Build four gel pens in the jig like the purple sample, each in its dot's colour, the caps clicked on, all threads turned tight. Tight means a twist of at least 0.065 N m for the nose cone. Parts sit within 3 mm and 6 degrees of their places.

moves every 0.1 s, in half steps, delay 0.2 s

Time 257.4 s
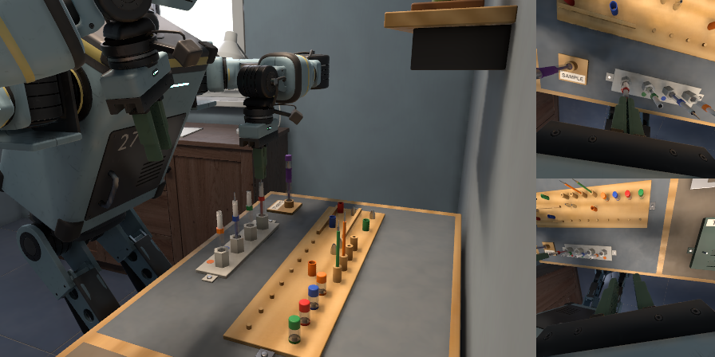C518 R457540398510597522484523404026e391517349 L491577485500600501459500409001e528521552

hold
hold
L501482497
L505462492
L521456473
L538460451
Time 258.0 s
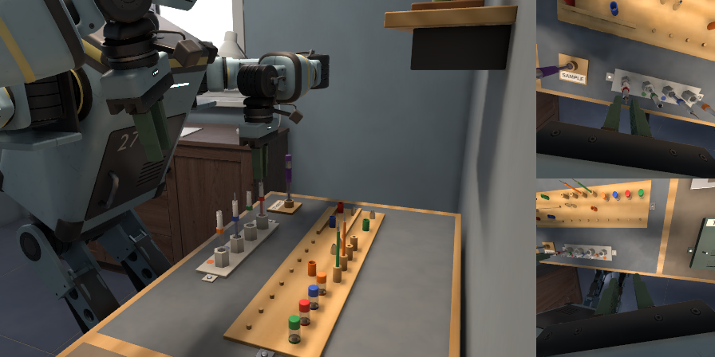C518 R457540398509597522484523404026e391517349 L491576484500600500459500409016e528520552

L550470432
L557480421
L562488418
L562494418e492492437
L564500417e489494432
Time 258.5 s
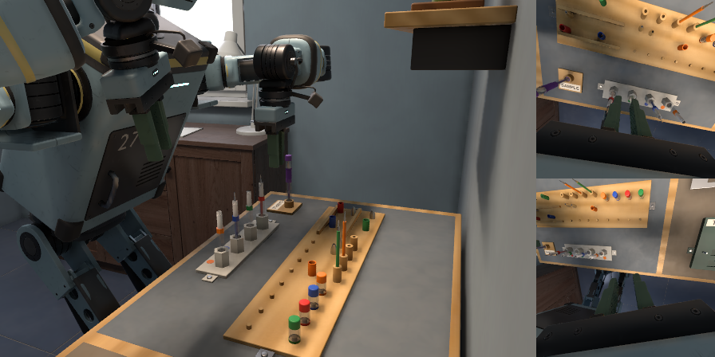C518 R457540398509597522484523404026e391517349 L502566470500600501459500409016e528516542

L562504418e486500431
L562510418e482508429
L562514418e476508423
L556524423e472510428
L550532432
